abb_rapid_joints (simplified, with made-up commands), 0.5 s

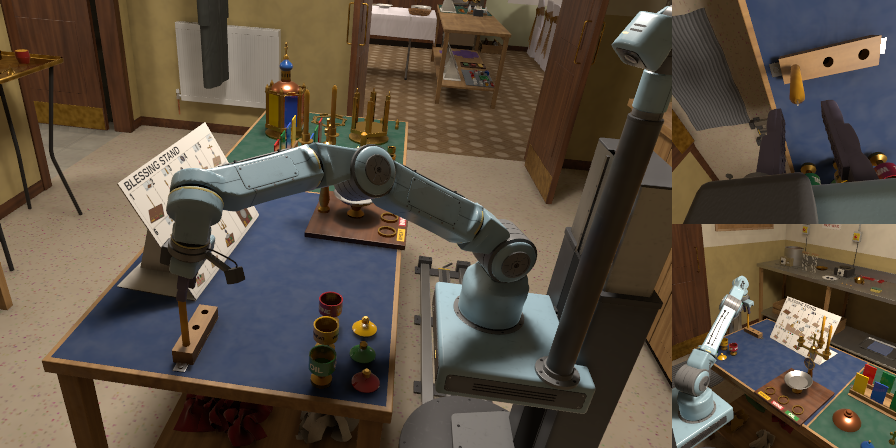R joints -19 55 37 45 -65 94 17, 670 347 162, 20 1 -98, -1 -100 -1, 30. Torso joints 413. Base. Camera 331 1065 731, 9 -87 -48, -99 -14 6
MoveAbsJ [-18.8,54.9,36.6,44.6,-64.9,94.0,16.9], v10, fine, tool0;
g_MoveTo 30.5;
Set_torso [413.4];
Set_base [0.0,0.0,0.0];

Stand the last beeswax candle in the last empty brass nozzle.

MoveAbsJ [-17.2,57.4,36.5,49.5,-63.9,85.4,21.8], v150, fine, tool0;
Set_base [0.0,0.2,0.0];
